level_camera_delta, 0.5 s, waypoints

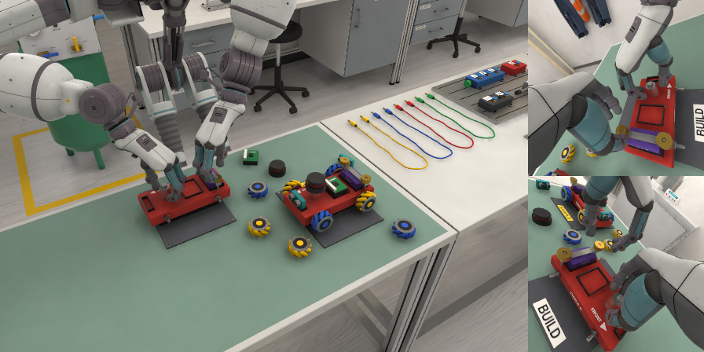R -257 692 782, 0 100 1, 86 1 -50, 37, tips 21 29 153, 34 87 155, 9 87 154. L -130 649 810, -3 100 -4, 37 5 93, 40, tips 22 -28 153, 34 -88 154, 9 -88 154. Base. Camera 780, -1 64 77, 100 1 0

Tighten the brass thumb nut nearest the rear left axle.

R500500500500500500501t500500500i500500500 L501503498500492499501t501500500i500500500m500500500 B500500500
